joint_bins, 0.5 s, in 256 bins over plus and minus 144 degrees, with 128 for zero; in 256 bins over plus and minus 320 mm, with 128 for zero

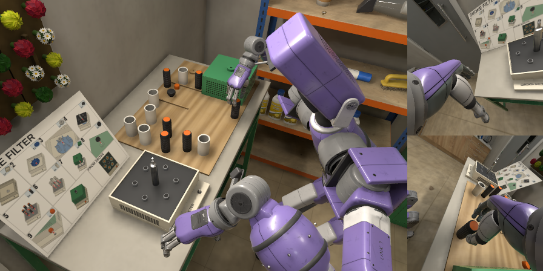R joints 147 129 -97 133 110 -81 -37, 259 -377 103, -1 0 -100, 72 70 0, 45, tips 15 17 125, 24 77 125, 6 76 125, -10 40 66. L joints 125 68 -70 120 74 -86 50, 503 253 202, 0 0 -100, -100 0 0, 96, tips 15 12 123, 21 -106 124, 4 -106 125, -13 -107 122. Torso joints 364. Base. Camera 536 566 882, -11 -69 -72, -99 11 4

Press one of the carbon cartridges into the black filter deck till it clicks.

127 129 126 128 127 129 127 74 128 131 128 128 125 128 128 125 128 128 128 128 128 128 128 128 128 128 128 255 128 128 128 128 128 128 128 128 128 128 128 128 128 128 128 128
